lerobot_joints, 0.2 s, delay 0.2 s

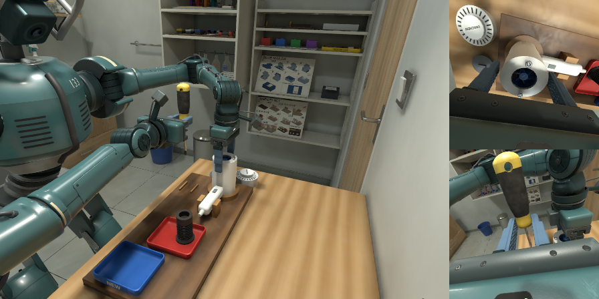R joints 76 20 -83 115 -114 12 13, 340 189 271, -1 100 -7, 100 1 -1, 26. L joints 101 57 -100 108 96 -87 -130, 438 259 134, 0 -1 -100, -1 -100 1, 84. Torso joints 365. Base. Camera 691 -402 508, -32 84 -43, 93 37 3
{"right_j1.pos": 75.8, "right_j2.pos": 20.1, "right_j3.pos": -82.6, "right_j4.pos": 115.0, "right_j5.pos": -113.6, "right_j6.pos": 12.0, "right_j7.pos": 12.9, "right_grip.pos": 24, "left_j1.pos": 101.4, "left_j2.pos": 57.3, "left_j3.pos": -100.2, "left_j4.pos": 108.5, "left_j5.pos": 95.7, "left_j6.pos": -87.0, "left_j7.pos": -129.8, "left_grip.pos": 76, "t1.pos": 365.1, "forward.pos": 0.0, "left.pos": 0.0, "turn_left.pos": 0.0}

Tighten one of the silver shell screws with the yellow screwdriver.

{"right_j1.pos": 75.7, "right_j2.pos": 20.1, "right_j3.pos": -82.6, "right_j4.pos": 115.0, "right_j5.pos": -113.7, "right_j6.pos": 12.0, "right_j7.pos": 12.9, "right_grip.pos": 11, "left_j1.pos": 103.2, "left_j2.pos": 57.2, "left_j3.pos": -98.7, "left_j4.pos": 108.2, "left_j5.pos": 97.7, "left_j6.pos": -89.6, "left_j7.pos": -129.2, "left_grip.pos": 76, "t1.pos": 365.3, "forward.pos": -0.1, "left.pos": -0.1, "turn_left.pos": 0.0}
